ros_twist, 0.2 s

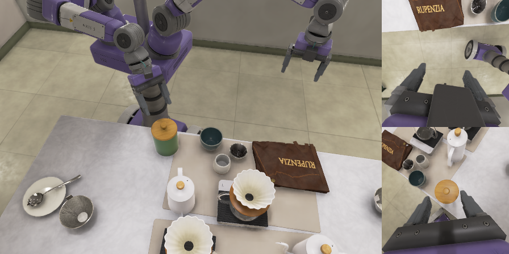R 380 287 212, 25 43 -87, 87 -50 0, 71. L 111 679 279, 0 0 -100, 0 -100 0, 94. Camera 841 607 855, -54 -23 -81, -40 92 0

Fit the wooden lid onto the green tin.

right_twist: {linear: {x: -0.065, y: -0.088, z: 0.155}, angular: {x: -0.05, y: 0.01, z: 0.00}}
right_gripper: {position: 0.075}
left_twist: {linear: {x: 0.000, y: 0.000, z: 0.000}, angular: {x: 0.00, y: 0.00, z: 0.00}}
left_gripper: {position: 0.094}
